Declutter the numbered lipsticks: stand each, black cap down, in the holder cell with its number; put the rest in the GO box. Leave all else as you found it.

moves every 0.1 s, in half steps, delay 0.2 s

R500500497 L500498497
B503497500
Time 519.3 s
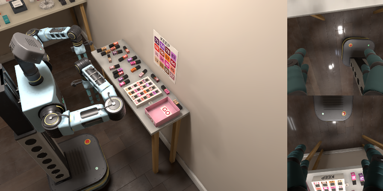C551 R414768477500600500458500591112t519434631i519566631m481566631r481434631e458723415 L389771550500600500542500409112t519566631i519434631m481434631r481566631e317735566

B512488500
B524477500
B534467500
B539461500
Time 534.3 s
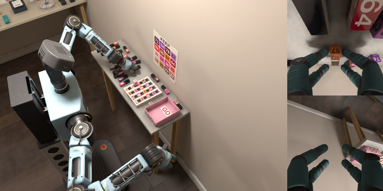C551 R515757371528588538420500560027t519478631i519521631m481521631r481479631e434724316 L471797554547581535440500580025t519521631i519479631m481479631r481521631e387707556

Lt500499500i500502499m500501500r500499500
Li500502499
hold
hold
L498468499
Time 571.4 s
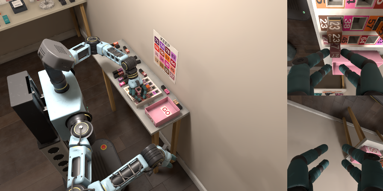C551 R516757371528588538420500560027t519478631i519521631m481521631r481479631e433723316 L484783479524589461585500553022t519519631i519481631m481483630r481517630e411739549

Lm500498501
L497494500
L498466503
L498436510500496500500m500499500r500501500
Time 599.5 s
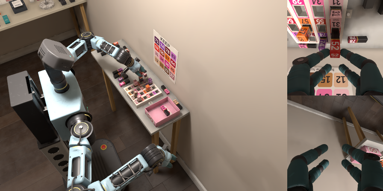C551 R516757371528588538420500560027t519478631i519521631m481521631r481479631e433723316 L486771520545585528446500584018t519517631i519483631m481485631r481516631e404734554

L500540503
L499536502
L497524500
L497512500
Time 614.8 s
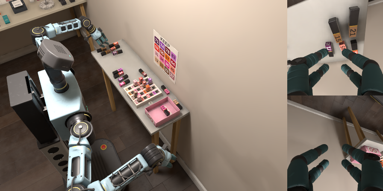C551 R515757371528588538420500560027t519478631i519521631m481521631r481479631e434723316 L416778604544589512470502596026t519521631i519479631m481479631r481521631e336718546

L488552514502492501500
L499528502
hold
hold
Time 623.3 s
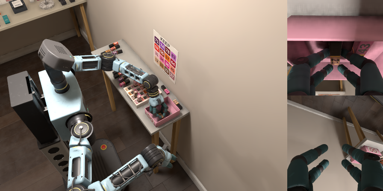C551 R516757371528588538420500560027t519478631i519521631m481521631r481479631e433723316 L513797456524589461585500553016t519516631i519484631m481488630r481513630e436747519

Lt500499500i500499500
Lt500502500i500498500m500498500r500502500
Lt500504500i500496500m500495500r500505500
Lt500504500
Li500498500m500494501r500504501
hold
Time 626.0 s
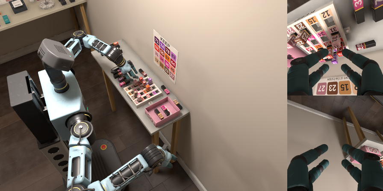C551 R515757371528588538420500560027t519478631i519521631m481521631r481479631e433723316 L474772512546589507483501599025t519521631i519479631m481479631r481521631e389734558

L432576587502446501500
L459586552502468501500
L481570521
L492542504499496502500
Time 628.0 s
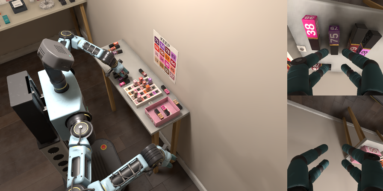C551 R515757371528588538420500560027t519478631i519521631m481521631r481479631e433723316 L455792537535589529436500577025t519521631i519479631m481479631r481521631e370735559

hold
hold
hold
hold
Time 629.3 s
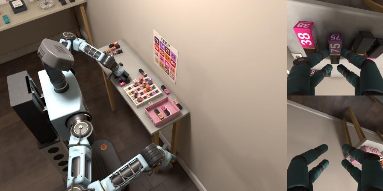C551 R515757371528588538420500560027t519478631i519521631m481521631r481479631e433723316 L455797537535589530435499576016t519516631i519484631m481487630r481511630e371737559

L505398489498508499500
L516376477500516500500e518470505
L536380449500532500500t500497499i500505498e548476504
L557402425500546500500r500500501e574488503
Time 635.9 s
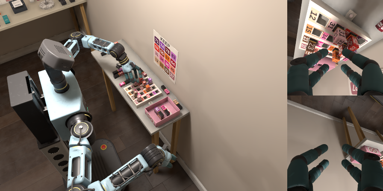C551 R515757371528588538420500560027t519478631i519521631m481521631r481479631e433723316 L476775512547586479542500591026t519521631i519479631m481479631r481521631e386737558

L419504644500458497500
L424504644500458497500
L425502645501460496500
L428502645501460496500
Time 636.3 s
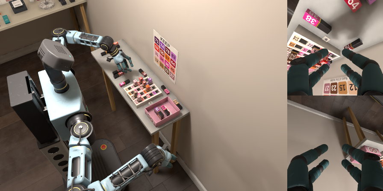C551 R515757371528588538420500560027t519478631i519521631m481521631r481479631e434723316 L463776536553584490519500598026t519521631i519479631m481479631r481521631e362729558

L431502647501460496500e431470469
L433502648501460496500e451480473
L434502649501460496500e460486477
L434502649502460497500
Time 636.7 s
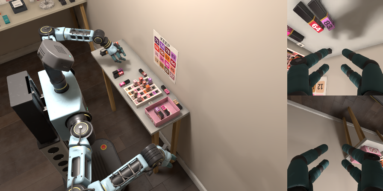C551 R515757371528588538420500560027t519478631i519521631m481521631r481479631e434723316 L451776561556583502495500600026t519521631i519479631m481479631r481521631e346721553

L437508646502460497500
L439518643502460497500
L450538617502466497500
L468558573
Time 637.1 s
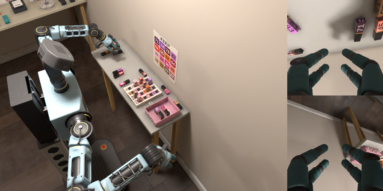C551 R515757371528588538420500560027t519478631i519521631m481521631r481479631e434723316 L440777587556582515473500596026t519521631i519479631m481479631r481521631e340719549

L485558531
L495540507502496501500
hold
L500504497
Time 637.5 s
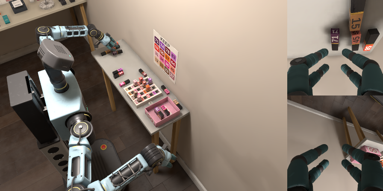C551 R515757372528588537420500560027t519478631i519521631m481521631r481479631e434723316 L435786600554581523461500592026t519521631i519479631m481479631r481521631e342720550

hold
hold
hold
hold
L500498497
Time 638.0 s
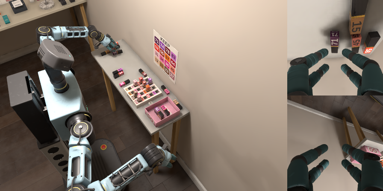C551 R515757371528588537420500560027t519478631i519521631m481521631r481479631e434723316 L435787600554581523461500592026t519521631i519479631m481479631r481521631e342720550

hold
L501500498
L501500498
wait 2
L495518497500502500500
L492536497
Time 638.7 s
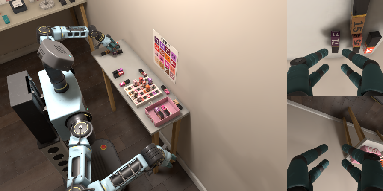C551 R515757371528588537420500560027t519478631i519521631m481521631r481479631e434723316 L435787600554581523461500592026t519521631i519479631m481479631r481521631e342720550

L494550498
L496550499
L498536499
hold
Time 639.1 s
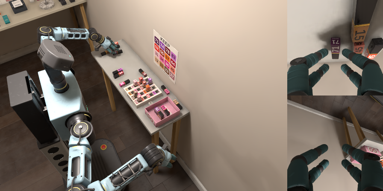C551 R515757371528588537420500560027t519478631i519521631m481521631r481479631e434723316 L435792599554581523461500592026t519521631i519479631m481479631r481521631e343721551

hold
hold
hold
Lt500495500i500505500m500505500r500495500
hold
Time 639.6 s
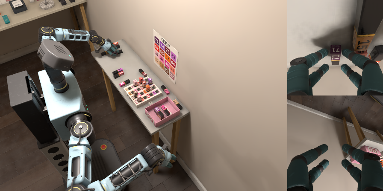C551 R515757371528588537420500560027t519478631i519521631m481521631r481479631e434723316 L435797599554581523461500592026t519521631i519479631m481479631r481521631e344722552

Lt500495500i500505500r500495500
Lt500499500r500498500
Li500502499
hold
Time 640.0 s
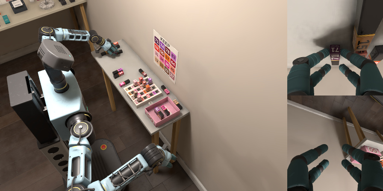C551 R515757371528588537420500560027t519478631i519521631m481521631r481479631e434723316 L435796599554581523461500592018t519517631i519483631m481484631r481516631e344722552

hold
hold
L498468499i500501500
L498432499
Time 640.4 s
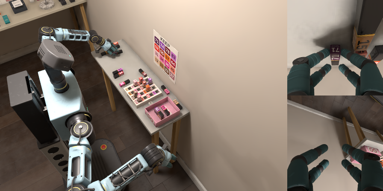C551 R515757371528588537420500560027t519478631i519521631m481521631r481479631e434723316 L435796599554581523461500592018t519517631i519483631m481484631r481516631e344722552

L498390499498502499500
L503366492498504499500t500498500i500502500m500501500r500499500
L526368467498518499500
L549388437499534502500
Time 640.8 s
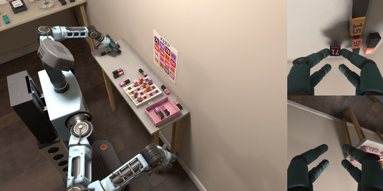C551 R515757372528588537420500560027t519478631i519521631m481521631r481479631e434723316 L435788600554581523461500592018t519517631i519483631m481484631r481516631e342720550

L575424406500550503500
L590456389499560504500i500503499
L598478381499564504500t500499499
L598488378499566504500
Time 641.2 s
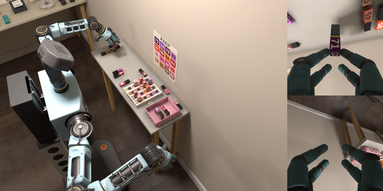C551 R515757371528588537420500560027t519478631i519521631m481521631r481479631e434723316 L443767589556582511480500598018t519517632i519483632m481485631r481515631e342719550

L596492377500566503500
L596492377500566503500
L596492377500564503500e611536526
L597492375500564503500e624532518
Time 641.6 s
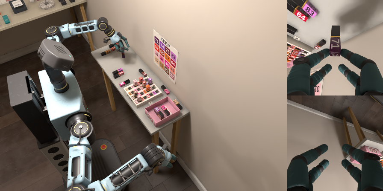C551 R515757371528588537420500560027t519478631i519521631m481521631r481479631e434723316 L460765567554583490519500598018t519517631i519483631m481485631r481515631e354725556

L596492374502566504500e631526509
L596492374502566504500e639522497
L594492376503566502500
L592492379503562502500
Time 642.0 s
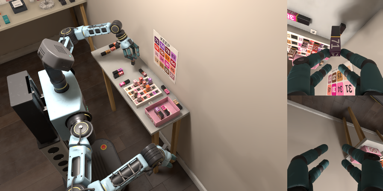C551 R515757371528588537420500560027t519478631i519521631m481521631r481479631e433723316 L477764546544585471555500584018t519517631i519483631m481485631r481515631e374730560

L578494396502554501500
L557496418502542501500
L534496451501526498500
hold
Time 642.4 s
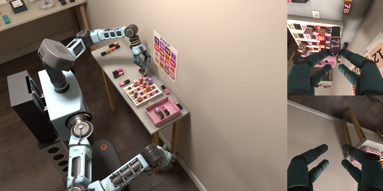C551 R516757371528588537420500560027t519478631i519521631m481521631r481479631e433723316 L492763526529586459581501559018t519517631i519483631m481485631r481515631e399733556

hold
hold
hold
hold
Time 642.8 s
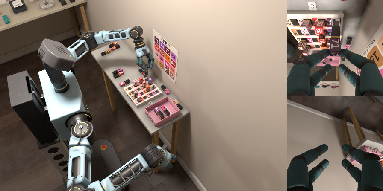C551 R515757371528588538420500560027t519478631i519521631m481521631r481479631e433723316 L495763521526586457585500552018t519517631i519483631m481485631r481515631e406733553

hold
hold
L496500502
hold
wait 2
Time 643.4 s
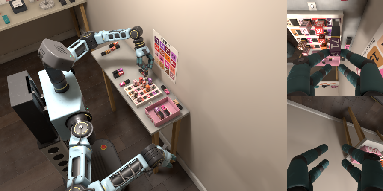C551 R515757371528588538420500560027t519478631i519521631m481521631r481479631e433723316 L495763522527586457585500553018t519517631i519483631m481485631r481515631e406733553

L502514494499498502500
L508530489499496502500
L508544489
L505546493
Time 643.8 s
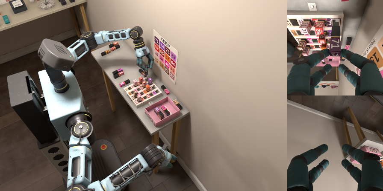C551 R515757371528588538420500560027t519478631i519521631m481521631r481479631e433723316 L495764521527586457585500553018t519517631i519483631m481485631r481515631e406733553

L500546500500498500500
L496542502e497510500
L493540507e493508503
L491538509500500500500
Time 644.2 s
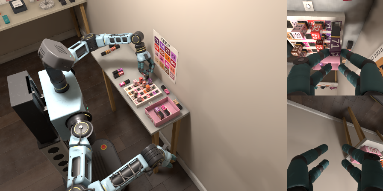C551 R516757371528588538420500560027t519478631i519521631m481521631r481479631e433723316 L496772520527586457584501554018t519517631i519483631m481485631r481515631e406737552

L491538509
L495536507
L498526503
hold
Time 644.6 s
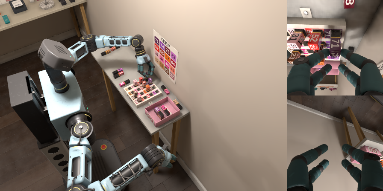C551 R515757371528588538420500560027t519478631i519521631m481521631r481479631e433723316 L495779521527586457584501554018t519517631i519483631m481485631r481515631e405738552

hold
hold
hold
L497498500
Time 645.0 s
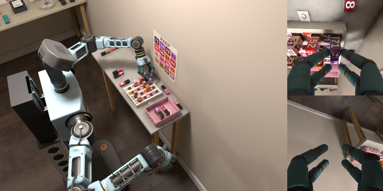C551 R516757371528588538420500560027t519478631i519521631m481521631r481479631e433723316 L496782522527586457584501554018t519517631i519483631m481485631r481515631e405740552

Lt500499500i500501500
Lt500501500i500501500
Lt500502500i500498500m500498500r500502500
Lt500504500i500496500m500495500r500505500
hold
Lm500496500r500504500
Lr500503500
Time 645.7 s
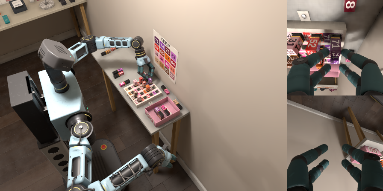C551 R515757371528588538420500560027t519478631i519521631m481521631r481479631e433723316 L495782522527586457584501554023t519520631i519481632m481482631r481517631e405740552

hold
L497480500m500499500
L496448502
L480424522500488500500
